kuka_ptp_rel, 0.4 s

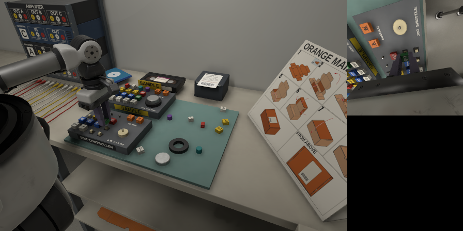R joints -94 88 86 112 90 94 66, 601 287 59, 0 0 -100, -99 -12 0, 19. Torso joints 584. Base. Camera 227 -218 470, 69 45 -57, 52 -85 -4

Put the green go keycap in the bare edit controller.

PTP_REL {A1 -0.05, A2 -1.42, A3 1.77, A4 -0.05, A5 1.97, A6 -1.10, A7 0.13}
GRIP(0.0)
SET_torso({t1 1.6})
